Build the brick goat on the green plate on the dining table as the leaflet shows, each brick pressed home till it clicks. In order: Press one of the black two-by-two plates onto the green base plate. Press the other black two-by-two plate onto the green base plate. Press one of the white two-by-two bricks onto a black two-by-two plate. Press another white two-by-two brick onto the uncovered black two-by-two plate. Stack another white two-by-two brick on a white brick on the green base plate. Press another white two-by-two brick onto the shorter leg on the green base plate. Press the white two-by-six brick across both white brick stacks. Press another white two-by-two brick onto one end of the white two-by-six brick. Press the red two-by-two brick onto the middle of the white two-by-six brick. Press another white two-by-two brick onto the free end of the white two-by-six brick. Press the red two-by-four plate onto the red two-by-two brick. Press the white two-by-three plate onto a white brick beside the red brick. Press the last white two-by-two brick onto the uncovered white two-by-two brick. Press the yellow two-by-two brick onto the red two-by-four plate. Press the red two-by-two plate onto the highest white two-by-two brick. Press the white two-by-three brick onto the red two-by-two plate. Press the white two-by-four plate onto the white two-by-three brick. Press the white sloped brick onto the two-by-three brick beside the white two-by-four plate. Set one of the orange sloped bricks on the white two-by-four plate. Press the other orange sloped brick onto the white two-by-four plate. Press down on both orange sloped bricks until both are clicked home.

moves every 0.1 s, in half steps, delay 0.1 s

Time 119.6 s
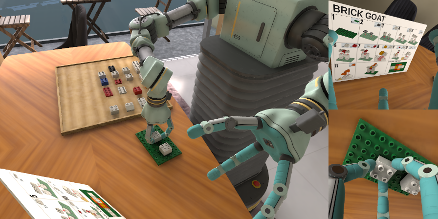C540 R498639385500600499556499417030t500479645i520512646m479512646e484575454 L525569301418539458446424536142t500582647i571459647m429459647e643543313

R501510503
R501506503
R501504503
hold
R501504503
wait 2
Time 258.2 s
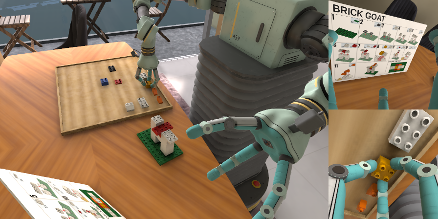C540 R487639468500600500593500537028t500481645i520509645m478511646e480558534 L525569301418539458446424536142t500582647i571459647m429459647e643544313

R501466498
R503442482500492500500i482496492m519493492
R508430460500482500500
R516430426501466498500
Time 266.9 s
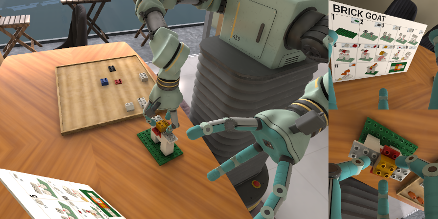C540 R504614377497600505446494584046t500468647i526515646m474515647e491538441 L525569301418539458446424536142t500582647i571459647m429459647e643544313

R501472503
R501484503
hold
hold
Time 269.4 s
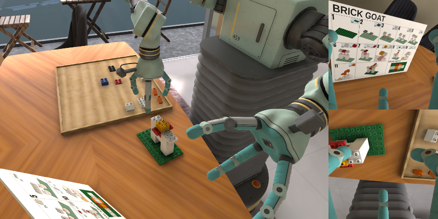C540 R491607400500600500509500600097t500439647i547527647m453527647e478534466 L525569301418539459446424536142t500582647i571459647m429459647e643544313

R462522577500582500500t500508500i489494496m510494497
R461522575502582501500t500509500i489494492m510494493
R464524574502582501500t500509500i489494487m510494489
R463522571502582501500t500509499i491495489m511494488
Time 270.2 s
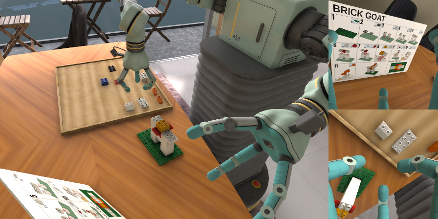C540 R479613423500600500585500553050t500463639i527516633m473516633e472541490 L525569301418539459446424536142t500582647i571459647m429459647e643544314

R466522570500582500500t500510499i487492493m513493493
R466522570502582501500t500497502i501500500m501500500
R464522569502582501500t500498497i503502501m498501501
R464522569502582501500t500499497i503502502m497501502
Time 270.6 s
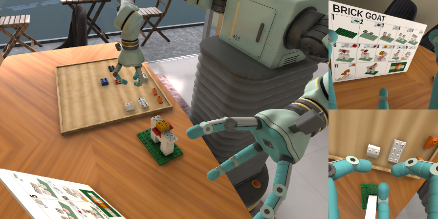C540 R473617433500600500599500511036t500470636i521512630m479512630e471545501 L525569301418539459446424536142t500582647i571459647m429459647e643544314

R463522571499582502500t500501497i503502501m497502501
R461522575499582502500t500501499
R461524577499582502500i502501501
R460526579500584500500
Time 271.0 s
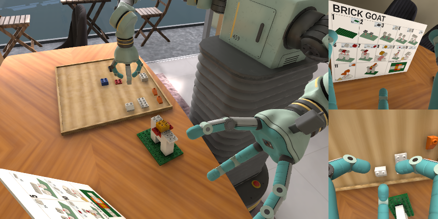C540 R468619443500600500596500471041t500470633i524514632m476514632e473549512 L525569301418539459446424536142t500582647i571459647m429459647e643544314

R458526582500584500500
R457528586500582500500
R452530592500580500500
R451532594500576500500
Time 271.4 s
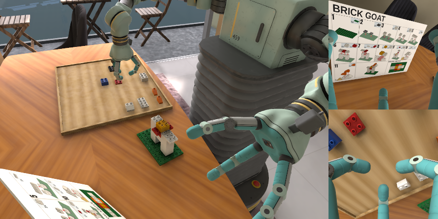C540 R460624457500600500568500427043t500470632i525515632m475515632e475553524 L525569301418539458446424536142t500582647i571459647m429459647e643544314

R454534587502566501500
R461536575502554501500
R475538554502536501500e511508524
R482534536
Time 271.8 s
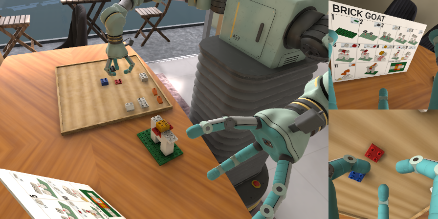C540 R453629471500600501538500408043t500470632i525515632m475515632e479557533 L525569301418539458446424536142t500582647i571459647m429459647e643544314

R492526518499510502500
hold
hold
R502502501500500500500
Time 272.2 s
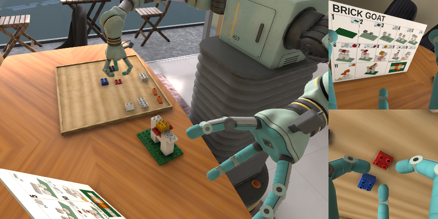C540 R451633474500600500532500405043t500470632i525515632m475515632e480558536 L525569301418539458446424536142t500582647i571459647m429459647e643544314

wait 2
R501510498500498500500
R499520497
R499532497
R498538499500498500500
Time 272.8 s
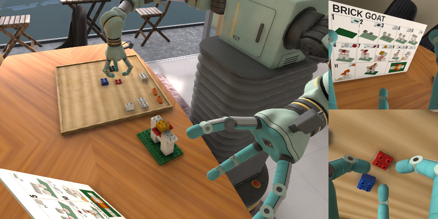C540 R451634474500600500533500405043t500470632i525515632m475515632e480559535 L525569301418539458446424536142t500582647i571459647m429459647e643544314

R500542500
R500542500
R502536501
R502530501
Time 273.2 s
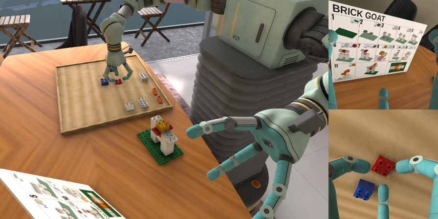C540 R450640473500600501533500406043t500470632i525515632m475515632e480562534 L525569301418539458446424536142t500582647i571459647m429459647e643544314

hold
hold
hold
hold
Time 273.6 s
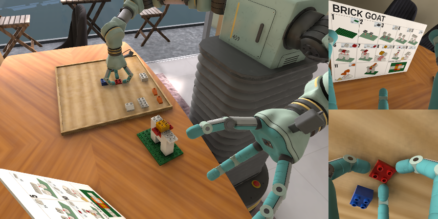C540 R450644473500600501534500406043t500470632i525515632m475515632e480564533 L525569301418539458446424536142t500582647i571459647m429459647e643544314

hold
hold
R502502501
R503502499
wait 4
Rt500506500i496498500m504497500
hold
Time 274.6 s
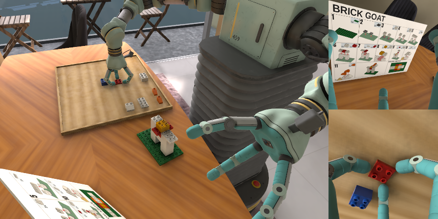C540 R451644473500600501534500406043t500470632i525515632m475515632e480564533 L525569301418539458446424536142t500582647i571459647m429459647e643544314

Ri496498500
Rt500503500i496498500m504498500
Rt500498500i496498500m500500501
Ri499499500m501500500
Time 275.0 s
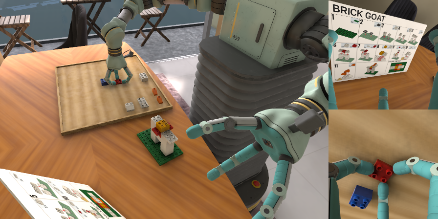C540 R451644473500600501534500406033t500476633i521512633m478512633e480564533 L525569301418539458446424536142t500582647i571459647m429459647e643544314

Rt500500499i496498498m504498498
Rt500504498i494497496m507496496
Rt500505497i493496495m508496495
Rt500504498
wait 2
R502484501
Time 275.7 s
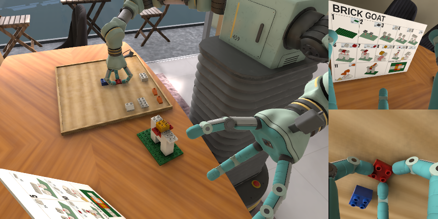C540 R451644473500600501534500406033t500475632i521512633m478512633e480564533 L525569301418539458446424536142t500582647i571459647m429459647e643544314

R503464499
R510442482
R523430462498498499500
R541432429498494499500
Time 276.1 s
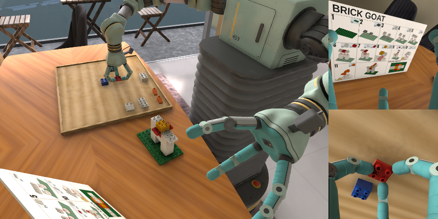C540 R451638472500600500533500406033t500475632i521511632m478512633e480562534 L525569301418539458446424536142t500582647i571459647m429459647e643544314

R554442404500492500500
R564454386500492500500
R569460379500492500500
R572462377501490498500e470476393
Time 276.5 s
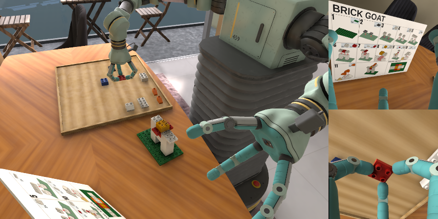C540 R459628457500600500537500407033t500475632i521511632m478512632e476558526 L525569301418539458446424536142t500582647i571459647m429459647e643544314

R572462377501488498500
R572464377500488500500
R571464376498488499500
R571464376498488499500
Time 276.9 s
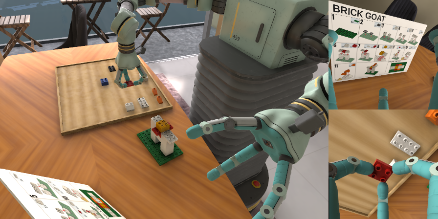C540 R471622436500600501543500410033t500475632i521511632m478512632e472555508 L525569301418539458446424536142t500582647i571459647m429459647e643544314

R571464376498488499500
R572464377498488499500
R572466378498488499500
R572466378498488499500
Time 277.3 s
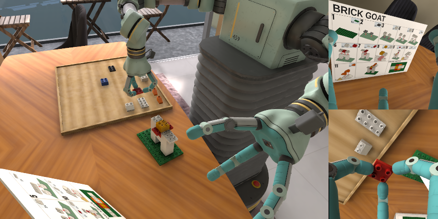C540 R482616416501600500549500413033t500475632i521511632m478512632e471553488 L525569301418539458446424536142t500582647i571459647m429459647e643544314

R570470378498490499500
R567476383500492500500
R564484390500492500500
R555498408
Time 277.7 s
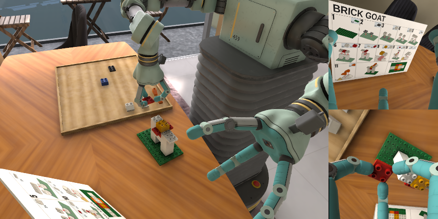C540 R491612399501600500553499415033t500475632i521511632m478512632e475550467 L525569301418539458446424536142t500582647i571459647m429459647e643544314

R544512428
R528522455
R516526478
R505522493
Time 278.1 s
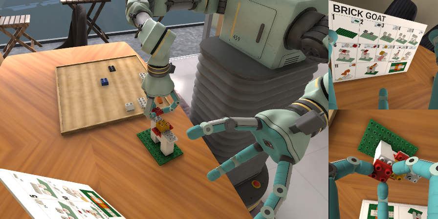C540 R499613385501600500555500417033t500475632i521511632m478512632e481551453 L525569301418539458446424536142t500582647i571459647m429459647e643544313

hold
R501506503
hold
hold
hold
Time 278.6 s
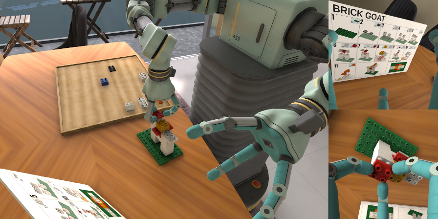C540 R500615384501600500555499417033t500475632i521511632m478512632e482552452 L525569301418539458446424536142t500582647i571459647m429459647e643544314

hold
R500500504
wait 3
R499504502501500503500
R500508500502500505500
R500514500
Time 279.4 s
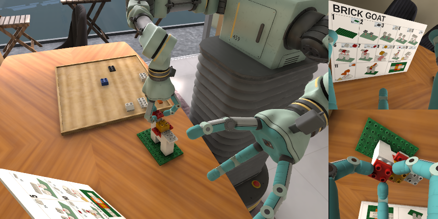C540 R500615384501600500555500417033t500475632i521511632m478512632e481552453 L525569301418539458446424536142t500582647i571459647m429459647e643544313

R500516500
R499516502501500503500
R501512503
R502508501t500505497i493497496
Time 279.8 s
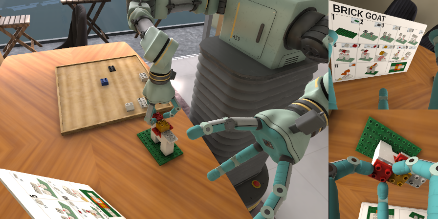C540 R499617384498600501555502417033t500475632i521511632m478512632e482553451 L525569301418539458446424536142t500582647i571459647m429459647e643544313

hold
R504504500
R506504502
R505506504
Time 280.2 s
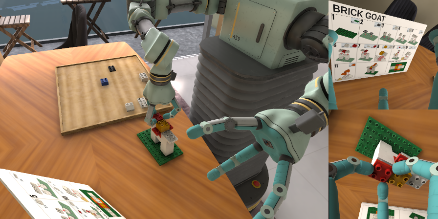C540 R500617384498600501555502417033t500475632i521512632m478512632e482553451 L525569301418539458446424536142t500582647i571459647m429459647e643544314

R503506503
R501504503
R501500503
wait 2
Rt500503498i495498498m506497497
Rt500501499i498499499m502499499
R501502503t500499500i501500500m499500500
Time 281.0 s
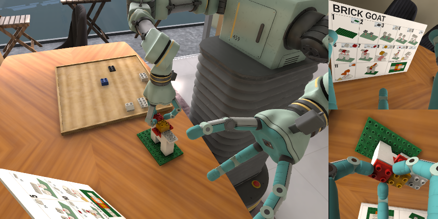C540 R500618384498600501555502417033t500475631i521512632m478512632e482553451 L525569301418539458446424536142t500582647i571459647m429459647e643544313

Rt500498500i502501500m498501500
Rt500496500i503502500m497502500
Rt500497500
Ri502502500
Rt500499501m499501500
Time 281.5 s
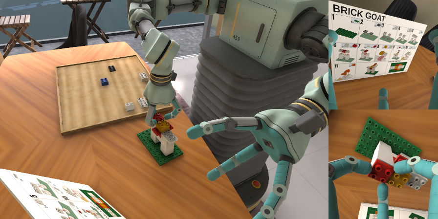C540 R500618384498600501555502417039t500472631i523513632m476513633e482553451 L525569301418539458446424536142t500582647i571459647m429459647e643544313

Ri501501500
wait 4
R501492503
R500482504498500499500
R498478506497500497500
R497478507
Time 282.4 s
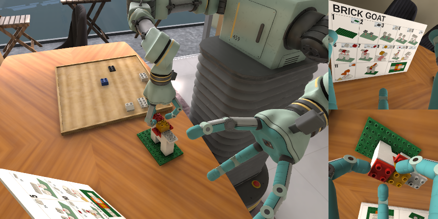C540 R500617384498600501555502417042t500471632i525514632m475514633e482553451 L525569301418539458446424536142t500582647i571459647m429459647e643544313

R497486507
hold
hold
hold
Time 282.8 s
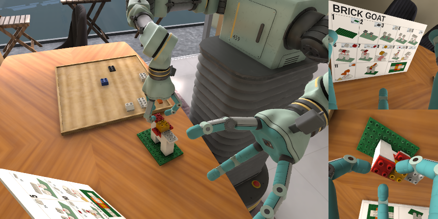C540 R499614384500600500555500417042t500471632i525514632m475514633e482551452 L525569301418539458446424536142t500582647i571459647m429459647e643544313

Rt500505500i497498500m504498500
Rt500513500i490494500m510494500
Ri490494500m510494500
Rt500510500i490494500m510495500
Rt500499499i497498498m504498498
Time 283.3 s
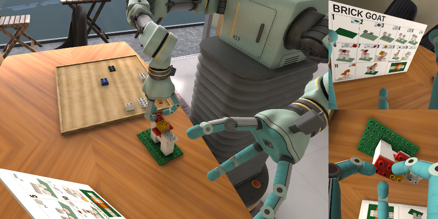C540 R499614384500600500555500417024t500481633i518510633m482510633e482551452 L525569301418539458446424536142t500582647i571459647m429459647e643544313

Rt500506495i489493492m512493492
Rt500502500i498499500m502499500
Rt500505497i491495495m508495495
Rt500499503i503502504m496502504
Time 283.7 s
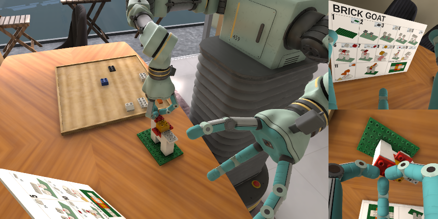C540 R499614384500600500555500417006t500487630i509505628m492505629e482551452 L525569301418539458446424536142t500582647i571459647m429459647e643544313

Rt500503499i496498498m504498498
R501502503t500499503i504503504m496503504
R501510503498502499500
R501518503
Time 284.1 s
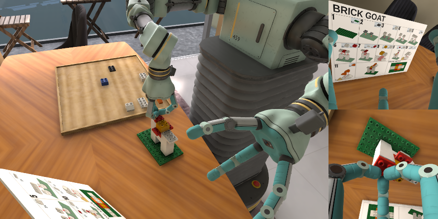C540 R499614384500600500555500417004t500488631i508505630m492505630e482551452 L525569301418539458446424536142t500582647i571459647m429459647e643544313

R501524503i502501501
R501524503t500499500
R501522503m499500500
R501522503
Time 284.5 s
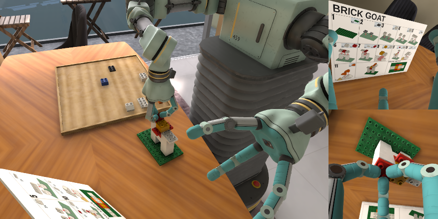C540 R499616384500600500554500416010t500487632i511507632m489507632e481553453 L525569301418539458446424536142t500582647i571459647m429459647e643544313

R501520503i501500501
hold
R501510503t500498502m498501502
R501506503i501501502
R500498504i502501503
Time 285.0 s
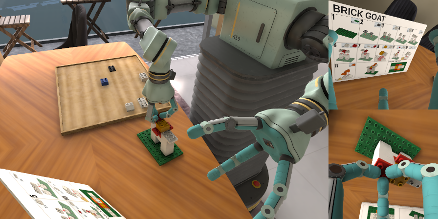C540 R499617384500600499554499416010t500487631i511506631m489506631e481554453 L525569301418539458446424536142t500582647i571459647m429459647e643544313

R500490504t500498503m498502503
R500470504i502502503
R503452503t500499501m499501501
R501454503t500501499i500500499m501500499
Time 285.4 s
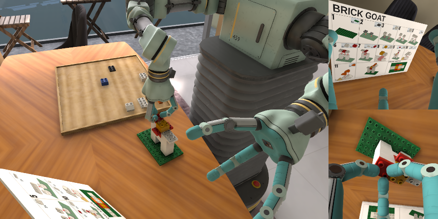C540 R499615384500600500554500416014t500485634i513507634m487508634e481553453 L525569301418539459446424536142t500582647i571459647m429459647e643544313

Rm501499499
Ri499499499
Ri499500499
hold
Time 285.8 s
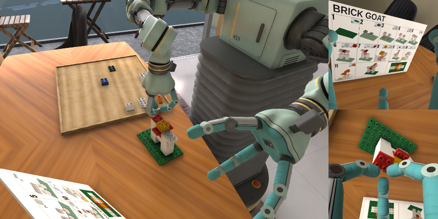C540 R499610384500600500554500416013t500486633i513507633m488507633e481549453 L525569301418539458446424536142t500582647i571459647m429459647e643544313

hold
Rt500497502i502501502m498501502
Rt500483511i515508512m485508511
Rt500462516i536521517m464521517
Rt500446513i547527513m453527513
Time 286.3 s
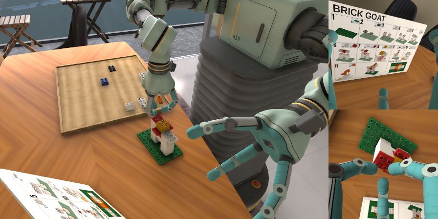C540 R499610384500600500554500416029t500477640i519511640m481511640e481549453 L525569301418539458446424536142t500582647i571459647m429459647e643544313

Rt500453504i543524504m458525504
Rt500467497i529517497m471517497
hold
hold
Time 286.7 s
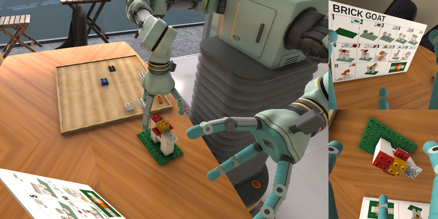C540 R499610384500600500554500416140t500422648i567539648m433539648e481549453 L525569301418539458446424536142t500582647i571459647m429459647e643544313

Rm498501499
R501494509500496500500t500512500i493496499m507496499
R498482521500488500500t500515500i490494499m510494499
R494474545500472500500i491494500
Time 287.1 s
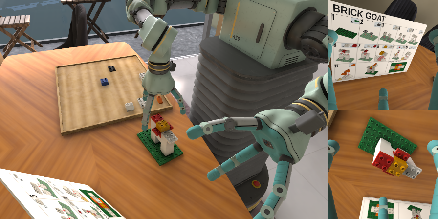C540 R499610384500600500555500416142t500420647i569540647m431540647e481549453 L525569301418539458446424536142t500582647i571459647m429459647e643544313

R488476573500454500500t500507500i490494500m509495500
R483488595500438500500t500504500i489494500m510494500
R480498607500426500500t500504500i490494500m511494500
R482508608501420498500t500505500i490494500m510494500
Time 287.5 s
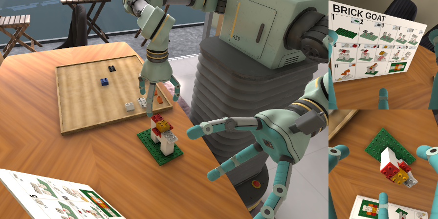C540 R497606395500600500574500433110t500435647i553531647m445531647e478545461 L525569301418539459446424536142t500582647i571459647m429459647e643544313

R484512604501418498500t500506500i490494500m510494500
R485516596501416498500t500507500i490494500m510494500
R485518591500416500500t500508500i490494500m510494500
R486520588500416500500t500509500i490494500m510494500
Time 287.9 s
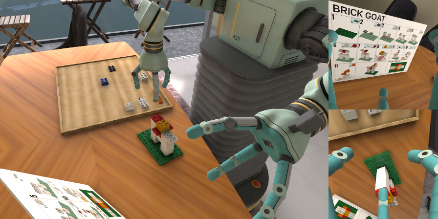C540 R494608411501600500596499473088t500443647i542524647m457525647e473543477 L525569301418539458446424536142t500582647i571459647m429459647e643544314

R485522585500416500500t500509500i490494500m510494500
R486522583500416500500t500508500i489494500m511494500
R487522581500416500500t500511500i494497500m509495500
R487520581500416500500t500512500i495497500m505497500
